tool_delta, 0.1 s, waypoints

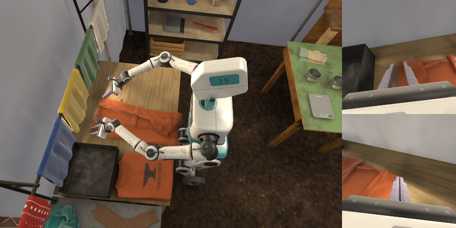R -411 1478 884, -66 72 -21, -16 14 98, 2. L -448 1461 599, -68 72 13, 15 -4 99, 33. Base. Camera 2304, 5 89 45, 100 -6 0

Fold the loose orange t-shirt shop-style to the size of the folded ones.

R500499500500500500498 L499500502500500500500 B500500500
